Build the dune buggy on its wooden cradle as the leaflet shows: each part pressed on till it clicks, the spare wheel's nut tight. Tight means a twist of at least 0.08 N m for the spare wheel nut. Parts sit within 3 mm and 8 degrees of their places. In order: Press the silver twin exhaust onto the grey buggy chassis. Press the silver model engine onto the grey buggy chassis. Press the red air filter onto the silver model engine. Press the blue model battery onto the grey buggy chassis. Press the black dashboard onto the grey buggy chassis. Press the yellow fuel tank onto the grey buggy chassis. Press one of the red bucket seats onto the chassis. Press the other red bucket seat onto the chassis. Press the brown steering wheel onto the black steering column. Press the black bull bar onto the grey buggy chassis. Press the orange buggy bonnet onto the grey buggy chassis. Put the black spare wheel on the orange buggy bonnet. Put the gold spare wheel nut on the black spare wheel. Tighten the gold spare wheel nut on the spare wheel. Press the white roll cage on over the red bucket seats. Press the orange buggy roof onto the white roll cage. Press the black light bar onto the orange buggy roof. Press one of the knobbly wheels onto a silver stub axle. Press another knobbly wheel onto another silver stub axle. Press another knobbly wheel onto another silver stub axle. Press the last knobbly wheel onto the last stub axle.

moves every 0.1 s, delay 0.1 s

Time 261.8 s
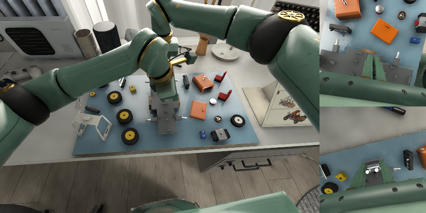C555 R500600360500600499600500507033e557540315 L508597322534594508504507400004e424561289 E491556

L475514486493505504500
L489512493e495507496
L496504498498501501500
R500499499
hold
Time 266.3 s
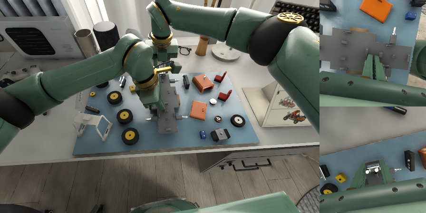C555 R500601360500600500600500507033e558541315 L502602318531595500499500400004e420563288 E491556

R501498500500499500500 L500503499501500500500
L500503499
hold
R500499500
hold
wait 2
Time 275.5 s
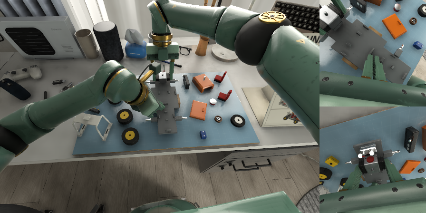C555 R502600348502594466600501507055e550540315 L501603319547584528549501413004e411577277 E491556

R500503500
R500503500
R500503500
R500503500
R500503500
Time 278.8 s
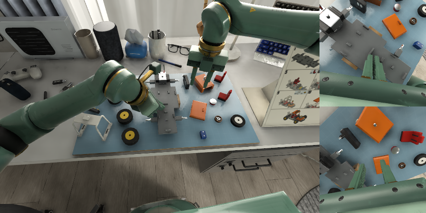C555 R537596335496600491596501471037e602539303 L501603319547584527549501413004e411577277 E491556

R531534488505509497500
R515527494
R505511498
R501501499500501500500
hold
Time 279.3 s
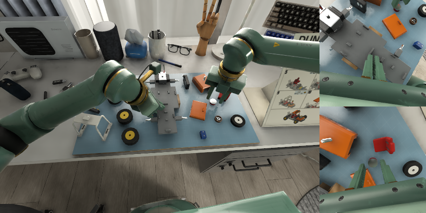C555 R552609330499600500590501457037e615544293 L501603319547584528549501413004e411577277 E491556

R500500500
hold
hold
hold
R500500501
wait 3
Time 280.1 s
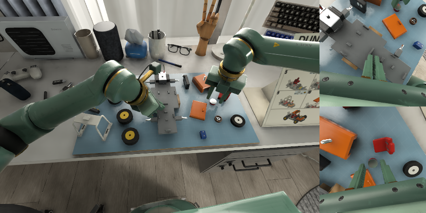C555 R552609330499600500590501456037e615544293 L501603319547584528549501413004e411577277 E491556

R500509500
R500516499
R500513499
hold
hold
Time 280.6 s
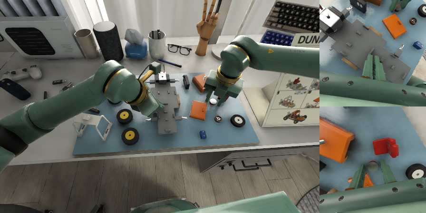C555 R552613330499600500590501456037e614546294 L501603319547584528549501413004e411577277 E491556

R500500500500500500480
hold
hold
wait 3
R498497500500500500490
R490487503
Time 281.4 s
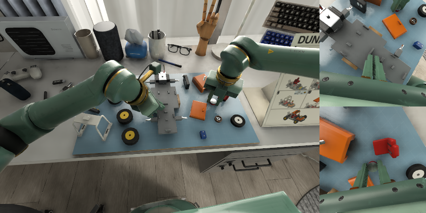C555 R552613330499600500590501456024e614547294 L501603319547584528549501413004e411577277 E491556

R480476508
R466473514
R455476518
R450479520500499500500
R449480520
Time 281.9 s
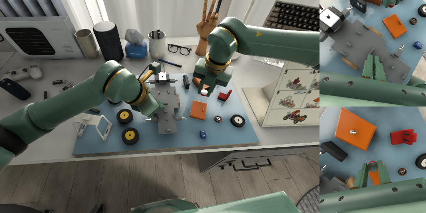C555 R536602336500600500590500456024e599542305 L501603319547584528549501413004e411577277 E491556

R449481520
R449482520
R451483520
R454487519
R465497515
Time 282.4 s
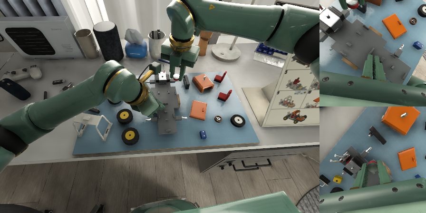C555 R512593345500600499590500457024e578538314 L501603319547584528549501413004e411577277 E491556

R479508509
R491509504
hold
hold
hold
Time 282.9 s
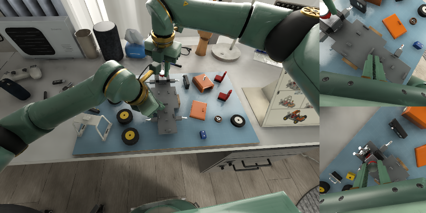C555 R501594350499600500590501457024e566539315 L501603319547584528549501413004e411577277 E491556

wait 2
R501502500
R501504501
R501505501
R500504500
R500503500
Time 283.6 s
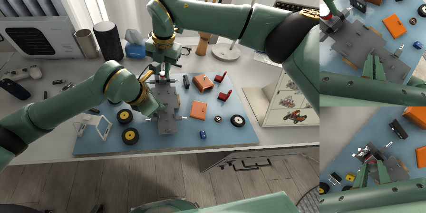C555 R502596350499600500590501457024e566540315 L501603319547584528549501413004e411577277 E491556

R500503500
R500503500
R500503500
R500503500
R500504500
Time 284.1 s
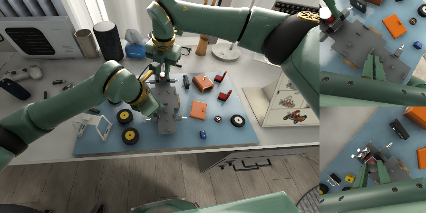C555 R502597350499600500590501457024e566540315 L501603319547584528549501413004e411577277 E491556

R500504500
hold
hold
R500500500
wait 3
R500500500500500500519
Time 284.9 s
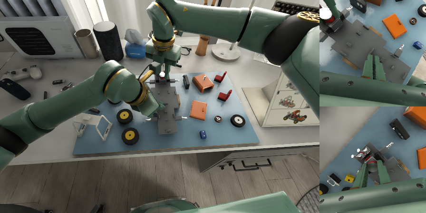C555 R502597350499600500590501457024e566541315 L501603319547584528549501413004e411577277 E491556

hold
hold
hold
R500496500 L500499499
R500487499 L499489499
R504479492499498501500 L495474501500500500536
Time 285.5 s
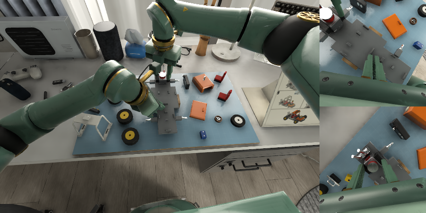C556 R502597350499600500590501457043e566539315 L501602318547584527549501413004e411576277 E491556

R513476476496494502500 L487460504
R523481461494490502500 L478455506
R529494452492487502500 L468455510
R531506447490486503485 L462459512
R532511446489486502500 L458462513
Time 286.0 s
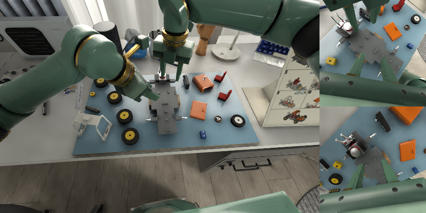C555 R510589336497600493595501469043e579536313 L492584321547584528549501413040e404565280 E491556

R533512445490485501500 L456463514
R533511445490485501500 L456463514
R533513445489486501500 L459465513e482479492
R533516447489486500500 L465470511e487483493
R529521452490487500500 L473478509
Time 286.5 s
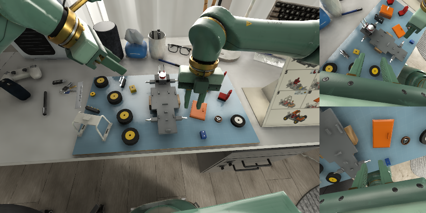C555 R527595308498597476600501495028e599541305 L470564328548583527549501413040e392553275 E491556

R520527467494491500500 L487489504
R511528481496495499500
R505516493 L500500500
hold
hold
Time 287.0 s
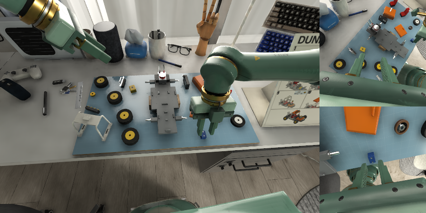C556 R537607294503594466600500509028e606548300 L463558330548584527549500413040e390549274 E491556

hold
R499509500 L515512503500509500467
R499517499 L530525507500518500500
R500515499 L541536510500524500500
R501505500500500500481 L545538511501526500500
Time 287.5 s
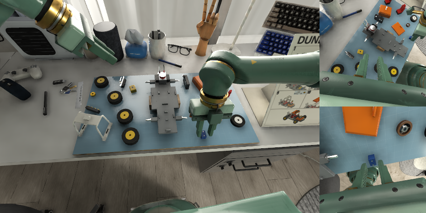C555 R536611294503594466600500509028e606550300 L471565332551584518533500406003e397553279 E491556

L546539511501528500500
L545540510501528500500
L543544510501526500500
L538546509501523500500
L527545506500517500500
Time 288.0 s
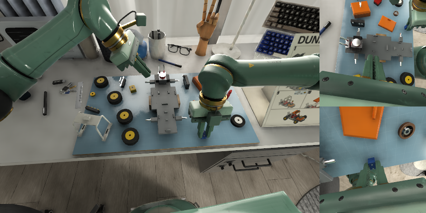C555 R536611294503594466600500509015e606550300 L494587338554584492485500401003e420556290 E491556

R499496499500499500500 L515540503501509500500
R495480500500493500500 L506525501501504500500
R489465503500484500500
R479466506500467500500
R469476510500452500500
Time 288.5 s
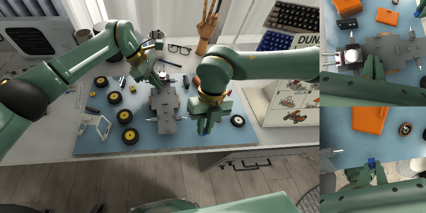C555 R534604294506594467598500520015e602546303 L500601340552584485472500404003e427560290 E491556

R463487513500445500500
R462494514500443500500
R462499514500443500500
R463501514500446500500
R470503511501457501500
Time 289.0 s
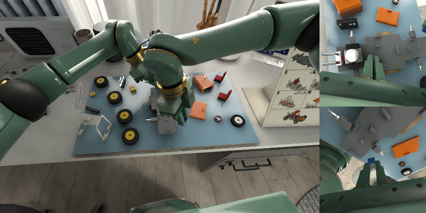C555 R514598301533594489531500595015e564528315 L500601340552584485472501404003e427560290 E491556

R478503508501469501500
R489502504500483501500
R496501501
hold
hold
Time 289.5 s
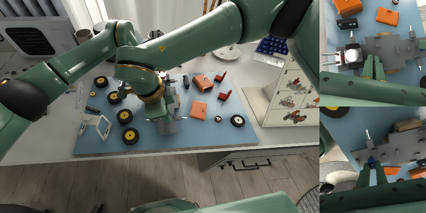C555 R506599304534594502492500600015e556526314 L500601340552584485472501404003e427560290 E491556

hold
R500499500
R500500500 L500501500
R500503499 L500503500
R500505499 L501505499
R500504499 L500505499
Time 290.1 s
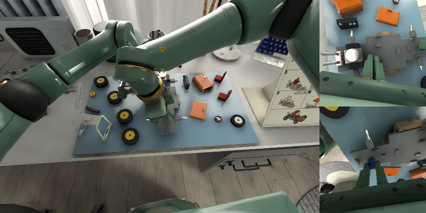C555 R506600304534594502493500600015e556527314 L500602340552584485472501404003e427560290 E491556

R500504500 L500504499
R500504500
R500505500
R500506500500499500500
R500507500
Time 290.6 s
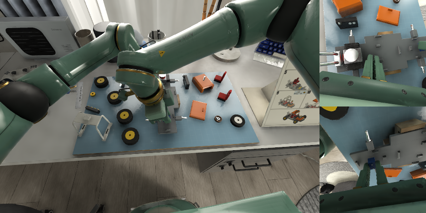C555 R506602305534594502493500600015e556527315 L500603340553584486472501404003e427561290 E491556

R500508500
R500507500
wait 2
R500504500
R500501500
hold
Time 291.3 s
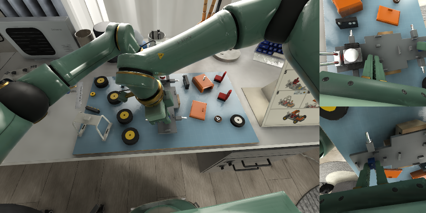C555 R506602305534594503492500600015e555528315 L500603340553584486472501404003e427561290 E491556

R500500500
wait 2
R500500500500500500515
R500500500500500500514
hold
R500500499
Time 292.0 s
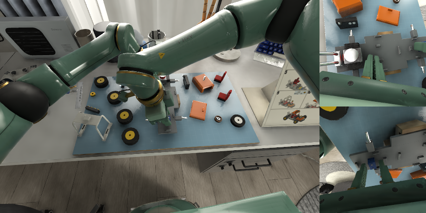C555 R506602305534594502492500600029e556528314 L500602340553584486472501404003e427561290 E491556

L500499500e501503499
L500489500
L499473500500499500500
L495454500500496501500
R500496499 L487448503501491503500
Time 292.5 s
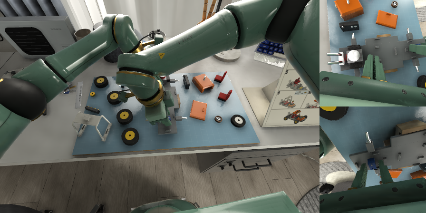C556 R506602304534594502492500600029e556528314 L499595340553584486474501404003e427559290 E491556

R500487501 L470455509501480507500
R503480507500500501540 L454472513500469511538
R511483524500500505540 L446497514499464513500
R519491541499499508532 L450522513498466512500e475509489
R523498551499499510500 L466544510498477508500
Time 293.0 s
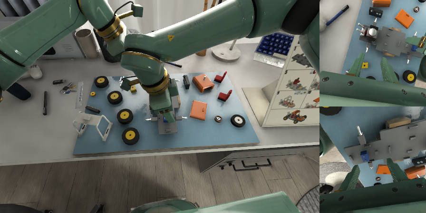C555 R510596314528596502492500600070e565523314 L477583346537592510526501403041e410550288 E491556

R523501552499499511500 L482555505499488504500
R523502552500499511500 L493552501500495502500
R524502553500498511500 L498541499
R524502553500498510500 L500522499
R522504550500499510500
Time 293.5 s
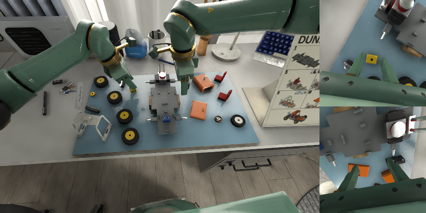C556 R522596342508600500489501599070e582527311 L472606348532594513537501407041e409561284 E491556

R518509539500499508500
R512513527500499505500
R505509513500500503500
R501503503
R500499499501500500500
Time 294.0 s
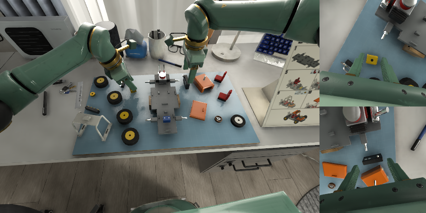C556 R527600354499600499488501599070e584532311 L472606348532594514537501407041e409561284 E491556

hold
hold
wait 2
R499499499
hold
hold
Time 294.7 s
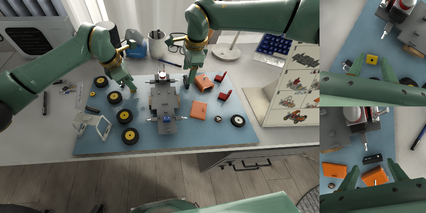C555 R527600354499600500488500599070e585532311 L472606348532594514537501407041e409561284 E491556

hold
R500513499
R501525499
R501527499
R500520499
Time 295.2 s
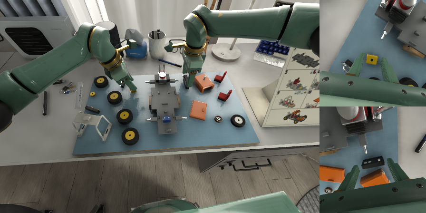C556 R527608354499600500488500599070e584536311 L472606348532594513537501407041e409561284 E491556

R500511499
R500503500500500500480
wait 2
R500499499
hold
R500499499500500500490
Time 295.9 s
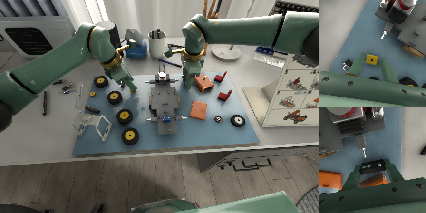C555 R527611354499600500488500599057e583538312 L472606348532594514537501407041e409561284 E491556

R500496499
R500481500
R499466498500503500500
R491464487500517500500
R482474475500533500500
R476487467500545500500 L500500500
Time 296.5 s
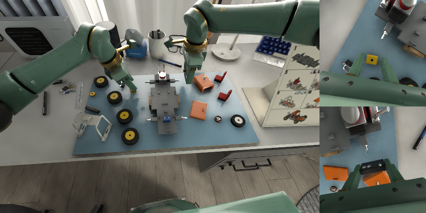C555 R525599351499600500505500600057e585531311 L472606348532594514537501407041e409561284 E491556

R474495463500550500500
R473499461499553500500
R473500461499553500500e490514504
R473500462500552500500
R474500464500550500500
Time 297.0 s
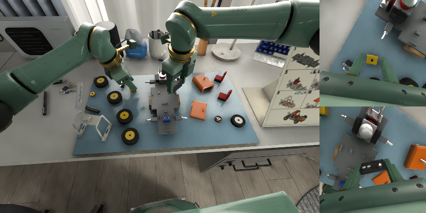C555 R513597333500600500577500564057e582534312 L472606348532594513537501407041e409561284 E491556

R480502472500540500500
R487505480500527500500
R493504489500514501500
hold
hold
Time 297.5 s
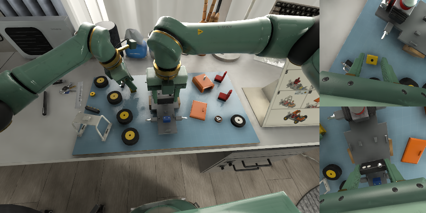C555 R504599320500600500600500508057e576540313 L472606348532594513537501407041e409561284 E491556

hold
hold
hold
R501500500
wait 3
R500500500
R500503500
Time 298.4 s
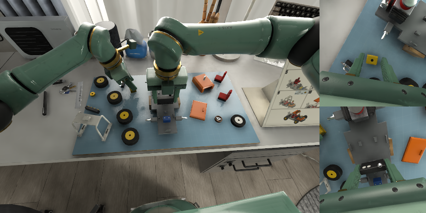C555 R504599321499600500600501508057e577540313 L472606348532594513537501407041e409561284 E491556

R500504499
R500504499
R500503499
R500504500
R500504499
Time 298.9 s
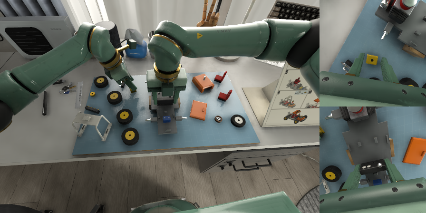C555 R504601321499600500600501508057e577542313 L472606348532594514537501407041e409561284 E491556

R500504499
hold
R500503499
hold
hold
R500500500500500500500
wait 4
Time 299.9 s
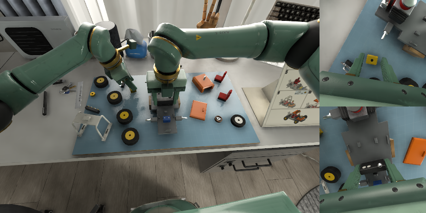C555 R504602321500600500600500508057e576542314 L472606348532594514537501407041e409561284 E491556

hold
hold
hold
R500499499500500500519
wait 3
R500497500 L500502499
R501487500501501500500 L500512499
